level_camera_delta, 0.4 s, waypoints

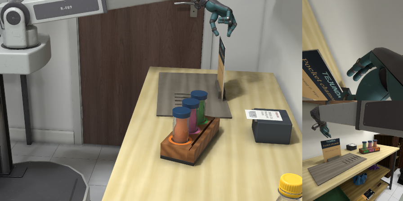R 296 409 1742, 0 81 -58, 100 -2 -3, 32, tips 15 24 122, 24 71 123, 6 71 123, -9 31 78, -18 32 70. Base. Camera 668, 1 38 93, 100 -2 0

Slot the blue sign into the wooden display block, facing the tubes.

R500513497501500500493t500503500i500495500m500497500r500500499l501500500 B500500500
